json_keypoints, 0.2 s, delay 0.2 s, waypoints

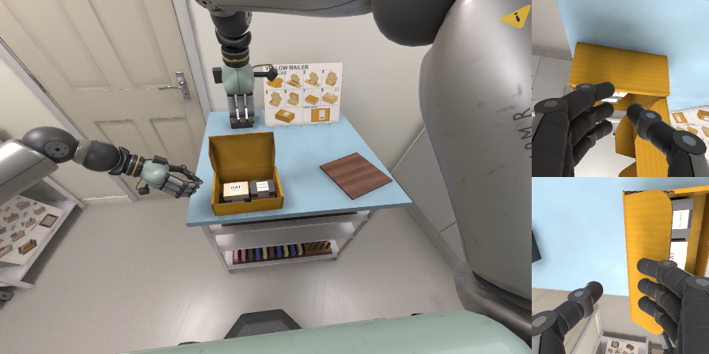R 641 13 285, 21 0 -98, -98 -3 -21, 36, tips 0 -27 145, 23 26 147, 0 26 147, -23 26 147. L 538 185 112, 13 -75 -65, 99 16 0, 13, tips 0 16 145, 23 -15 147, 0 -14 147, -23 -15 147. Base. Head -6 47. Camera 135 -5 549, 68 -7 -73, -10 -99 0
{"right": {"points": [616.0, 13.7, 402.5, 668.1, 14.4, 290.9, 613.8, 12.6, 279.3], "thumb": [0.0, -27.4, 144.8], "index": [23.0, 25.6, 146.6], "middle": [0.0, 25.9, 147.0], "ring": [-23.0, 25.8, 146.7]}, "left": {"points": [522.5, 275.2, 189.2, 553.7, 187.6, 111.5, 521.4, 182.2, 111.6], "thumb": [0.0, 16.0, 144.8], "index": [23.0, -15.1, 146.5], "middle": [0.0, -14.5, 146.7], "ring": [-23.0, -14.6, 146.6]}, "base": [0.0, 0.0, 0.000], "head": [-0.101, 0.819]}

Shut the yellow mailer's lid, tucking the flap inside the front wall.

{"right": {"points": [616.4, 13.4, 402.7, 668.7, 13.9, 291.2, 613.9, 12.0, 279.5], "thumb": [0.0, -27.8, 145.2], "index": [23.0, 25.7, 146.9], "middle": [0.0, 26.1, 147.0], "ring": [-23.0, 25.4, 146.7]}, "left": {"points": [542.9, 277.5, 172.4, 563.6, 184.6, 97.6, 531.5, 183.1, 97.5], "thumb": [0.0, 15.8, 145.0], "index": [23.0, -15.2, 147.0], "middle": [0.0, -14.4, 146.7], "ring": [-23.0, -15.2, 146.6]}, "base": [0.0, 0.1, 0.000]}
